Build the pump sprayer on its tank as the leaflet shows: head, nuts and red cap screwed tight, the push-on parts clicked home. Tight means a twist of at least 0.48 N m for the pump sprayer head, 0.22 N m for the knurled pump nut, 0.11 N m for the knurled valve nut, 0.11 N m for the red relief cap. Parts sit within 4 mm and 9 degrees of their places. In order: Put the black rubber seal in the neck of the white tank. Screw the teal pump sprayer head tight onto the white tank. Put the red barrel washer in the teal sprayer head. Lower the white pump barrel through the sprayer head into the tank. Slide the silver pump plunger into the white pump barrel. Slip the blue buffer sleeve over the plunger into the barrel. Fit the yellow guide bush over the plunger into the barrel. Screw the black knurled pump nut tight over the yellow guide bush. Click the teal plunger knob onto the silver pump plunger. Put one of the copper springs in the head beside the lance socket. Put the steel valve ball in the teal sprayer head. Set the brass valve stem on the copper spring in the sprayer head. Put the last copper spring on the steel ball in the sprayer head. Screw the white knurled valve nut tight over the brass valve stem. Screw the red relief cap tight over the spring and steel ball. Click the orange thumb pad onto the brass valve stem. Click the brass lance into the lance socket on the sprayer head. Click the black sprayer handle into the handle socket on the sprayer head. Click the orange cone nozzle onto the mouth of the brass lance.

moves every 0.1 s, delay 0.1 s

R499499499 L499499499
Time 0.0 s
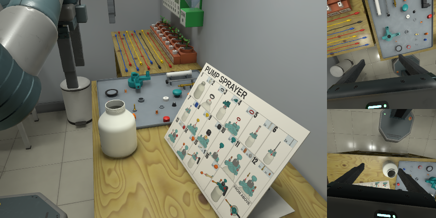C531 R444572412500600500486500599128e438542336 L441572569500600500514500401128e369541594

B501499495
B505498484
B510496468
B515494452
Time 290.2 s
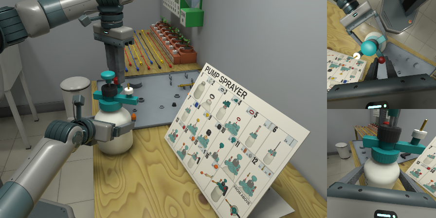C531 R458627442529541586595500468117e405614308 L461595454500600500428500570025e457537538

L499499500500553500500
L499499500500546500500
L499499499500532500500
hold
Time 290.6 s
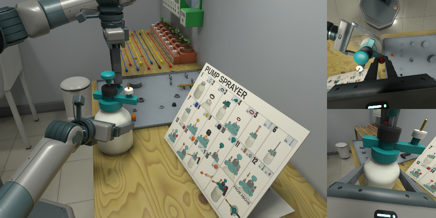C531 R458627442529542586595501468117e405614308 L461595454500600500475500597025e457539537

L499499499500508499500
hold
hold
hold
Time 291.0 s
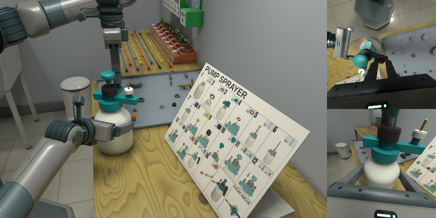C531 R458627442529541586595500468117e405614308 L461595454500600500486500599025e458540537

L499499499500500500500
hold
L499499499500505500492
L499499499500513500500
L499499499500521500500
L499499499500525500500
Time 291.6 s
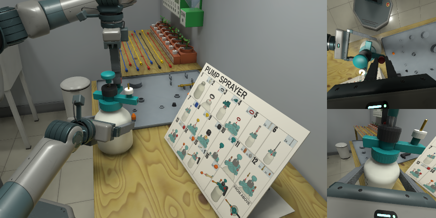C531 R458627442529541586595501468117e405614308 L461595454500600500492500600025e458540537

L499499499500525500500
L498499500500523500500
L498499500500521500500
L498499500500519500500
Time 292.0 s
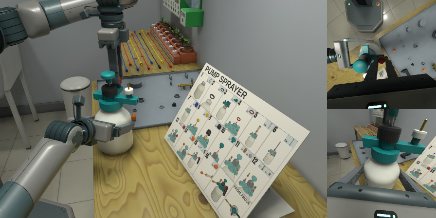C531 R458627442529541586595501468117e405614308 L461595454500600500518500598025e458541537

L499499499500516500500e500499500
L499499499500497500500
hold
hold
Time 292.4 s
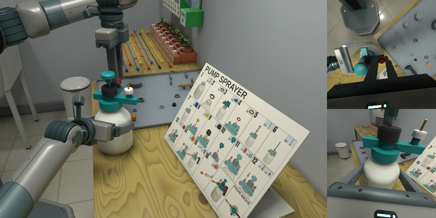C531 R458627442529541586595500468117e405614308 L461595454500600500529500596025e458542537

hold
hold
L499499499500506499500
L499499499500512499500
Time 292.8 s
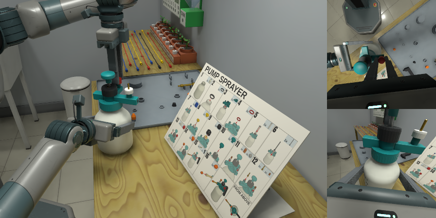C531 R458627442528542586595501469117e405614308 L461595454500600500523500597025e458541537

L499499499500517500500
L498499499500518500500
L499499499500514500500
hold
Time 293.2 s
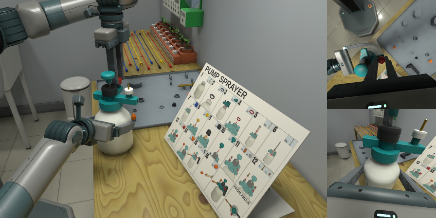C531 R458627442529541586595500468117e405614308 L461595454500600500538500592025e458542537

hold
hold
hold
hold
L498499500500500500515
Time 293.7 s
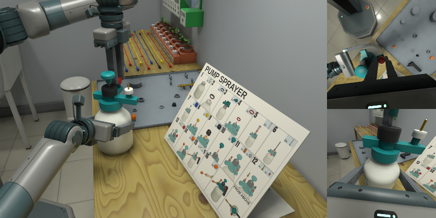C531 R458627442529541586595500468117e405614308 L461595454500600500542500591025e458542537

L498499500500500500508
hold
hold
hold
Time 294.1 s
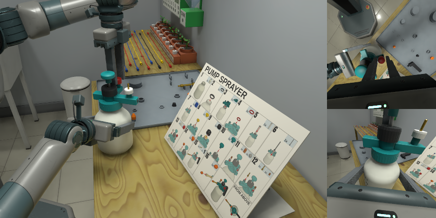C531 R458627442529541586595500469117e405614308 L461595454500600500542500591033e458542537

L499499499
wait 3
L499489500
L502480503500499500500
L514478516500492500500
L527484530500485500500
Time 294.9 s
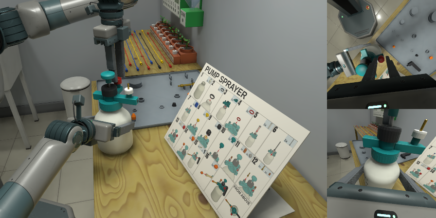C531 R458627442528541586595500469117e405614308 L462592454500600500542500591033e458541537

L540495544500478500500
L547505552500475500500
L550512556501473499500
L550517556501472499503
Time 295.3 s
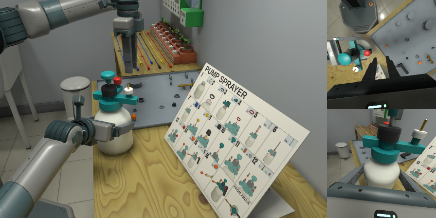C531 R458627442528542586595500469117e405614308 L474591467499600499522501598033e453543545

L550518556501472499500e480513525
L550520556501472499500e483511520
L551520556501472499500e486510516
L551520556501472499500e490509511
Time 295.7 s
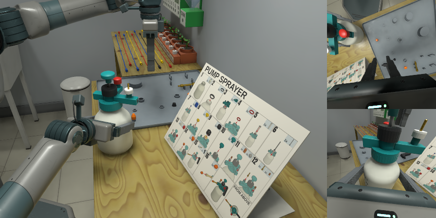C531 R458627442528542586595500469117e405614308 L489597484499600500492500600036e446547554

L551520556501473499500
L551521557501473499500
L550522556501473499500
L549524554501473499500
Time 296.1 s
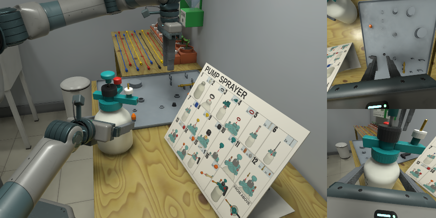C531 R458627442529542586595500468117e405614308 L505603501499600500464500593036e443550557

L546529551501475498500
L543534546501477498500
L538541541501480498500
L532547534501483499500e510514489
